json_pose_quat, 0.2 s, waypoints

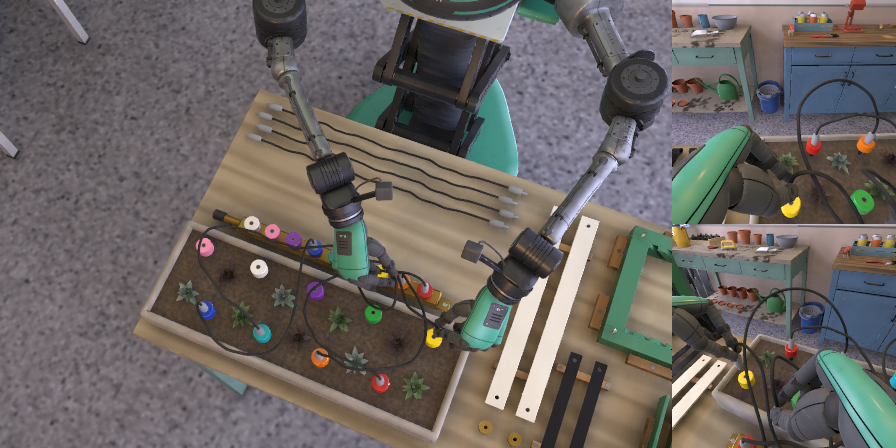R 688 129 186, -11 58 -81, 99 10 -6, 0, tips 15 38 125, 16 53 126, 7 44 69, -10 41 61, -21 40 55. L 740 242 186, 11 -57 -82, -96 -27 5, 0, tips 16 -37 125, 17 -53 126, 7 -44 65, -10 -42 58, -22 -41 52. Base. Camera 1035 269 1413, -31 -20 -93, -40 92 -7
{"right": {"position": [0.688, 0.129, 0.186], "rotation": [0.248, -0.646, -0.697, -0.185], "gripper": 0.000, "thumb": [0.015, 0.038, 0.125], "index": [0.016, 0.053, 0.126], "middle": [0.007, 0.044, 0.069], "ring": [-0.010, 0.041, 0.061], "little": [-0.021, 0.040, 0.055]}, "left": {"position": [0.740, 0.242, 0.186], "rotation": [0.202, 0.763, -0.571, 0.225], "gripper": 0.000, "thumb": [0.016, -0.037, 0.125], "index": [0.017, -0.053, 0.126], "middle": [0.007, -0.044, 0.065], "ring": [-0.010, -0.042, 0.058], "little": [-0.022, -0.041, 0.052]}, "base": [0.000, 0.000, 0.000]}

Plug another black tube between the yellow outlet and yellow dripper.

{"right": {"position": [0.687, 0.128, 0.167], "rotation": [0.233, -0.642, -0.702, -0.203], "thumb": [0.016, 0.047, 0.122], "index": [0.018, 0.045, 0.123], "middle": [0.007, 0.043, 0.068], "ring": [-0.010, 0.041, 0.060], "little": [-0.021, 0.040, 0.054]}, "left": {"position": [0.739, 0.242, 0.173], "rotation": [0.190, 0.759, -0.575, 0.240], "thumb": [0.016, -0.047, 0.122], "index": [0.018, -0.043, 0.123], "middle": [0.007, -0.044, 0.066], "little": [-0.022, -0.041, 0.053]}, "base": [0.001, 0.000, 0.000]}
